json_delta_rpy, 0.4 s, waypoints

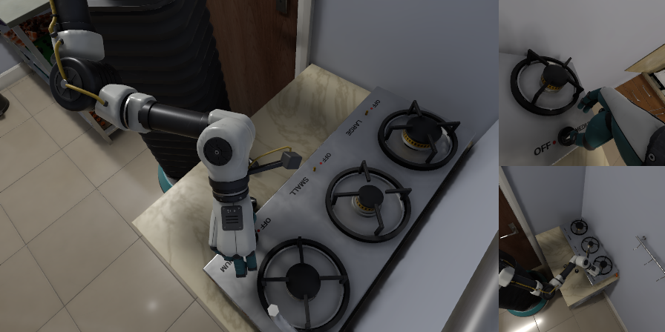R 379 -634 119, 0 0 -100, 16 -99 0, 46, tips 15 16 124, 24 78 126, 6 78 126, -10 40 66, -22 40 59. Base. Camera 461 -792 683, -16 51 -84, 98 15 -9

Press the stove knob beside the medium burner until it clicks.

{"arm": {"position": {"x": -4.3, "y": 2.5, "z": -24.4}, "rotation": {"roll": -0.3, "pitch": 0.5, "yaw": -0.2}, "grip": 0.49, "thumb": {"thumb_x": -0.1, "thumb_y": 0.0, "thumb_z": 0.5}, "index": {"index_x": 0.0, "index_y": -0.1, "index_z": 0.0}, "middle": {"middle_x": 0.0, "middle_y": 0.1, "middle_z": 0.0}, "ring": {"ring_x": 0.0, "ring_y": -0.1, "ring_z": -0.8}, "little": {"little_x": 0.2, "little_y": 0.0, "little_z": -0.2}}, "base": {"forward": 0.0, "left": -0.1, "turn_left": 0.0}}
